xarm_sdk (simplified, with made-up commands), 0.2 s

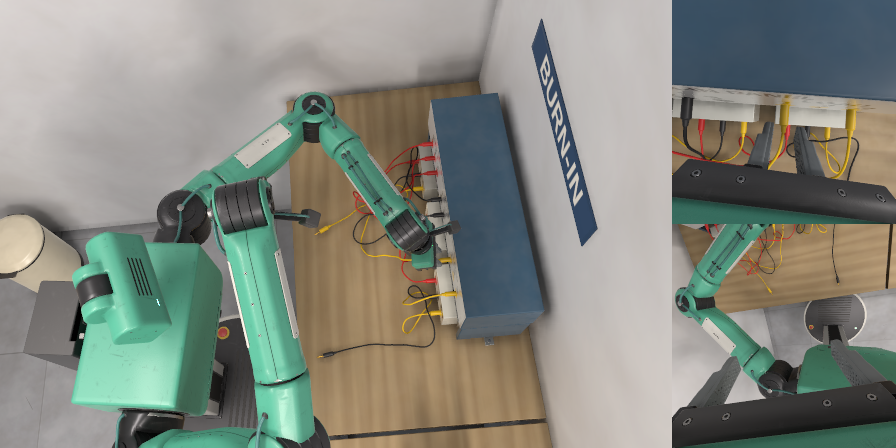R 315 146 650, -3 26 -97, 11 -96 -26, 110. L 648 260 182, 39 3 -92, 3 -100 -2, 25. Base. Camera 529 -246 1611, -9 38 -92, 100 5 -8
right.set_servo_cartesian([314.9, 146.4, 650.0, -164.9, 0.1, 6.6])
right.set_gripper_position(850)
left.set_servo_cartesian([647.8, 260.5, 182.3, -178.7, -23.1, 1.1])
left.set_gripper_position(194)
base.move(0.0, 0.0, 0.0)

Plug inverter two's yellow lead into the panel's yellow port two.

right.set_servo_cartesian([314.1, 146.6, 650.1, -164.9, 0.1, 6.6])
left.set_servo_cartesian([605.2, 258.6, 194.3, -175.5, -17.4, -16.3])
base.move(0.1, 0.0, 0.0)
